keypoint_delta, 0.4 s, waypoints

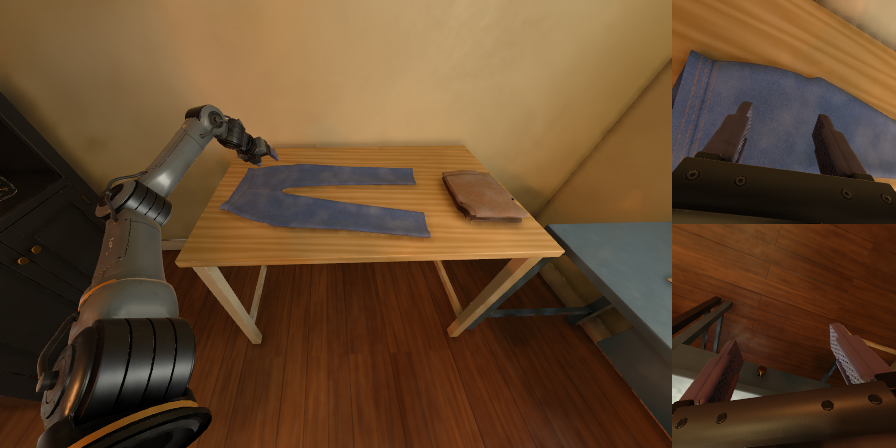R 437 339 -122, 0 100 0, -53 0 85, 94. L -268 438 793, 20 74 64, 95 -30 5, 66. Base. Head 58 45. Camera 1334, 0 71 71, 100 0 0

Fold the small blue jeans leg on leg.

R500500500 L451519542466529493458481508 B500500500 E500500
